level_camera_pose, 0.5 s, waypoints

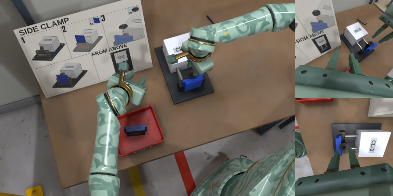R 152 1112 464, 0 100 0, -51 0 86, 26. L -36 1072 415, 32 70 64, 90 0 -44, 30. Base. Camera 1273, 0 95 31, 100 0 0
R538778366500600500449500586026 L491768354532570564590500456030 B500500500

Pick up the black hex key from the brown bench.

B502433605
